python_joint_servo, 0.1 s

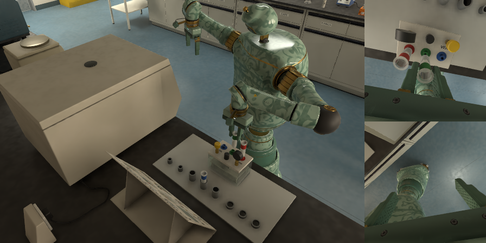R joints 129 58 -79 122 -111 144 -165, 328 -248 361, 0 0 -100, 0 -100 0, 110. L joints 128 70 -108 128 141 -112 117, 372 303 217, 0 0 -100, 41 -91 0, 27. Torso joints 319. Base. Camera 850 1004 990, -26 -72 -64, -93 36 -3
right.servo_j([2.246, 1.017, -1.376, 2.136, -1.942, 2.517, -2.871])
right.gripper.move(0.110)
left.servo_j([2.236, 1.225, -1.890, 2.230, 2.456, -1.962, 2.046])
left.gripper.move(0.027)
torso.move(0.319)
base.move(0.000, 0.000, 0.000)

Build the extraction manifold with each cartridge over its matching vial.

left.servo_j([2.208, 1.220, -1.891, 2.230, 2.421, -1.936, 2.036])
left.gripper.move(0.012)
